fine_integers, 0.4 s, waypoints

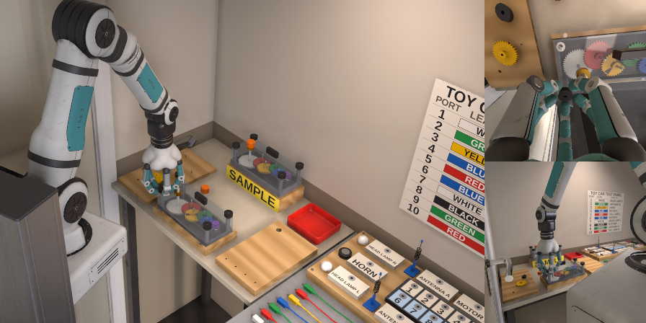R 466 0 895, 0 0 -100, -98 -20 0, 29, tips 0 -23 147, 21 -7 147, 14 19 147, -14 18 147, -22 -7 146. Base. Camera -640 -737 1928, 75 34 -58, 45 -89 7
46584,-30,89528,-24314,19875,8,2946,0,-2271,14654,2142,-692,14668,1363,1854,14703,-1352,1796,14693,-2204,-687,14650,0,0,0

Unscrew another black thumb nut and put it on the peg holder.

46613,-75,89355,-25605,18231,18,576,0,-1717,14563,1473,-477,14498,867,1186,14513,-901,1148,14506,-1614,-515,14557,-2,3,0
